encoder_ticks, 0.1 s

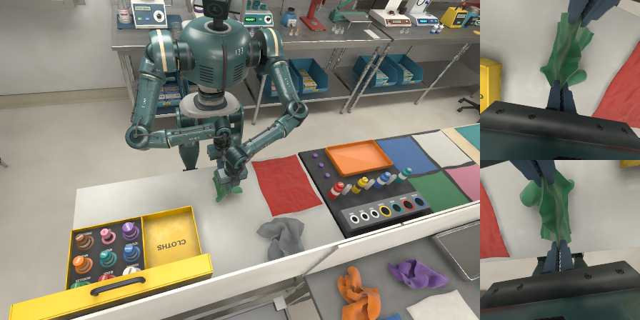R joints 51 24 -76 115 52 -100 77, 347 -44 104, 7 1 -100, 9 -100 0, 4. L joints 74 4 -92 72 79 -83 -107, 456 -37 102, -7 0 -100, -7 100 1, 3. Torso joints 488. Base. Camera 961 -267 961, -57 28 -77, 30 94 13
2634,2324,1181,3358,2645,912,2929,4,2890,2098,996,2872,2952,1099,830,3,488,0,0,2048

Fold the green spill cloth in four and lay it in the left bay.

2653,2332,1189,3375,2671,903,2886,3,2910,2111,998,2896,2970,1087,889,1,488,0,0,2048
